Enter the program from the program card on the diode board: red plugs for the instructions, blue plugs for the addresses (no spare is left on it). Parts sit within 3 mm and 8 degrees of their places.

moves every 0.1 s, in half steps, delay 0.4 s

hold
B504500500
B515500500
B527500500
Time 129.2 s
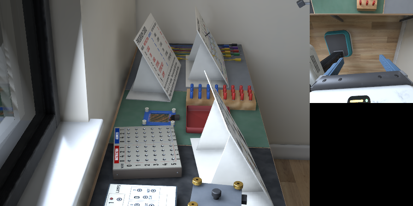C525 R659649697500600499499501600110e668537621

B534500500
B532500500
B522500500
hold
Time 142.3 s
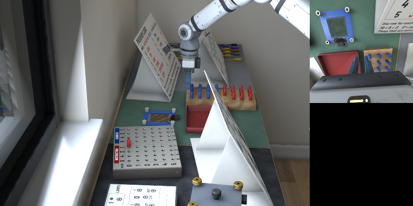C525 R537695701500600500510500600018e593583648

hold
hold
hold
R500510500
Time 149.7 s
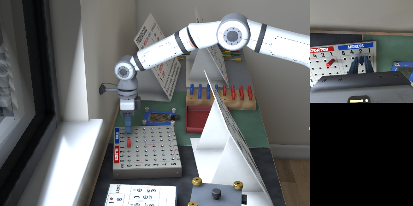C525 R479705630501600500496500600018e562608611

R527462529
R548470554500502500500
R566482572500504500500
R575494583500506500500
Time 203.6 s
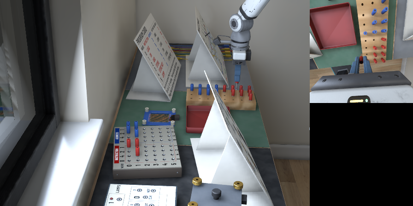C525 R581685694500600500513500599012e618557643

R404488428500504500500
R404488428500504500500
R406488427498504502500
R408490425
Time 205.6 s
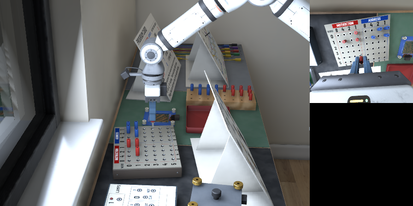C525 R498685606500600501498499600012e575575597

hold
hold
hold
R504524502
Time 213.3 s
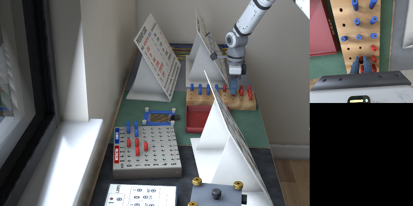C525 R583707711501600500511500599012e614576660

R453438450500498500500
R434462430
R424478423
R419488418498498502500
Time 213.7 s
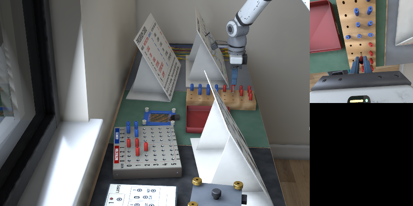C525 R583691711500600500511500599012e617566653

R417490416
R417490416500498500500
R419490416500498500500
R419492418
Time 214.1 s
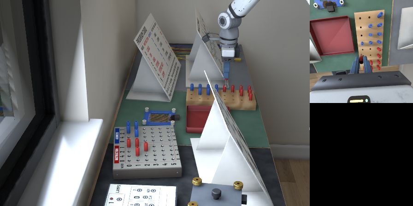C525 R569684697501600500510500600012e611561643

R419492418498496502500
R419492416
R419492416
R421492414500496500500
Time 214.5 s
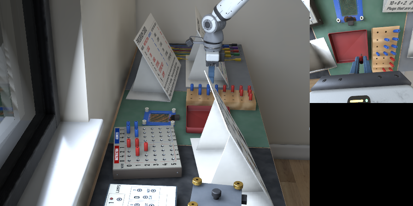C525 R552682680501600500508500600012e603560633

R421492414
R426494411500494500500
R428494409500492502500
R430498407500492502500
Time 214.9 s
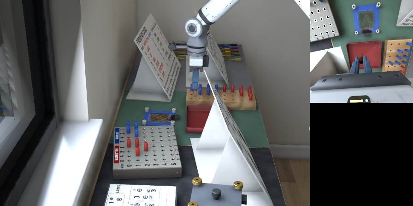C525 R536681663500600500507500600012e595562625

R432504408498494500500
R435510406498496500500
R437514404498496500500
R437514404500496502500
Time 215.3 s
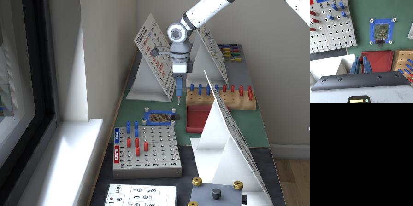C525 R520679645500600501502499600012e588564615

R438516406500496502500
R444520415
R454522428500496500500
R467522452
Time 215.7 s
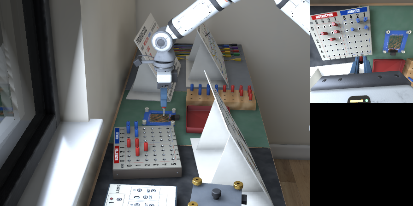C525 R507682626501600500498500600012e580570606

R481518472
R491510487
hold
R500500500
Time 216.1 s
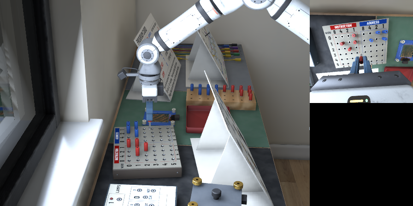C525 R497685611501600500496500600012e575576600

hold
hold
hold
R500524500
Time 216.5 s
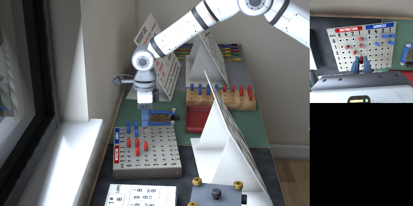C525 R494688607500600500496500600012e572579598

R500548500
R500554500
R500542500
R502538500
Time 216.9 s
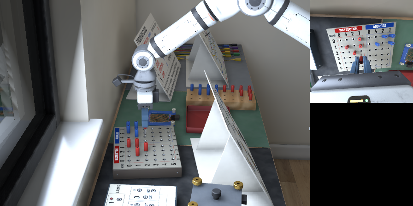C525 R494688607500600500496500600012e572580598

R500542500
R500540500
R500530500
R500514500500500502500
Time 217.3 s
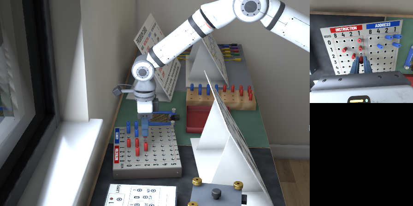C525 R494697607501600500496500600012e569584599

hold
hold
R502502500500500500510
R502502500500500500506
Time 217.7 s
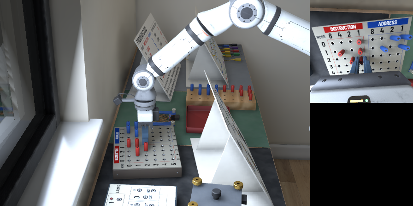C525 R494705607500600500496500600012e567588599

R500502500
hold
R500496500
R500482500
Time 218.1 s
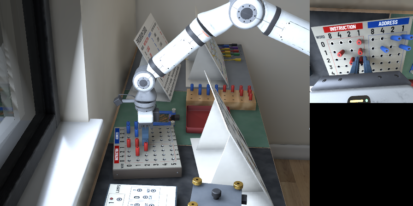C525 R495705607500600500496500600017e567588599

R500466500
R502454500
R504452504
R511460527
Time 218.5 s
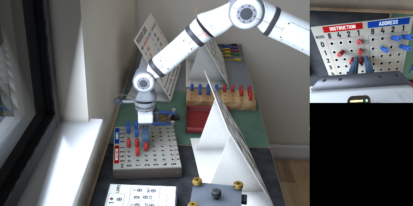C525 R494705607500600500496500600018e567588599

R522468555500498500500
R533482582500496500500
R537488599500496500500
R542496606
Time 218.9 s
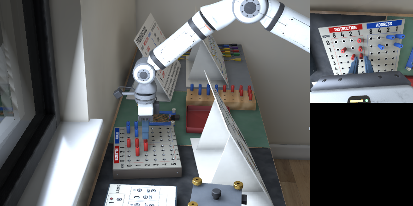C525 R495696608500600500496500600018e571582599

R542498608500498500500
R544500606
R546500604
R551500601502502498500
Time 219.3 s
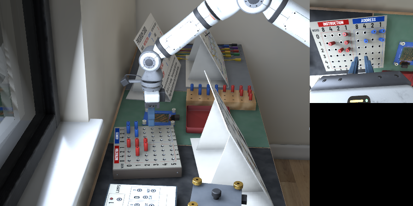C525 R500693622500600500494500600018e574579606

R553500601502504498500
R553500599500506500500
R555500599500508500500
R557500599500508500500
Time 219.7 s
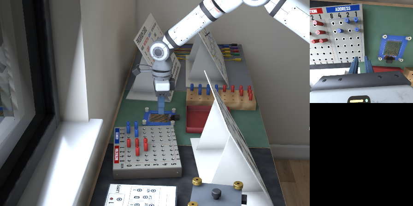C525 R511693646500600499493501600018e580576620

R555500599502508500500
R555502599502508500500
R555502599500508498500
R557502599500508498500
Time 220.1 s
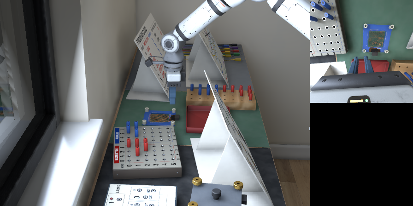C525 R522693666500600500497500600018e586576631

R557502599500508500500
R557502597502508500500
R553504595502508500500
R548514586500506500500
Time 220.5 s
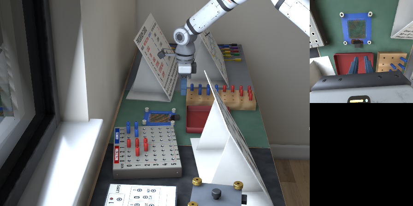C525 R533693686500600499503501600018e592578642

R540522571500506500500
R526524549
R515522528
R507514511
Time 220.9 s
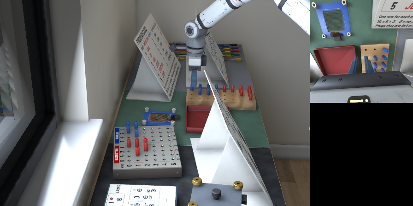C525 R543694704500600500508500600018e596580650

hold
hold
hold
R500510500
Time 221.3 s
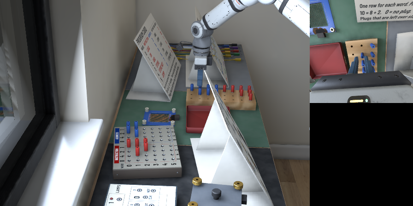C525 R549698714500600500510500599018e599586656

R500520500
R500528500
R500530500
R500528500
